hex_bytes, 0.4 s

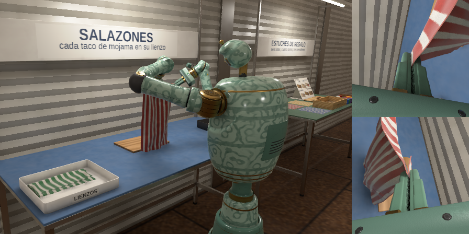R -3 242 1818, -83 53 -17, -53 -64 56, 2. L -160 238 1659, -51 68 53, 47 74 -48, 2. Base. Camera 643, 1 24 97, 100 -2 0

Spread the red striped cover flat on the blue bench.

7ED6598158057E57FAFF68009A67F07507FF7FFFFF800800800
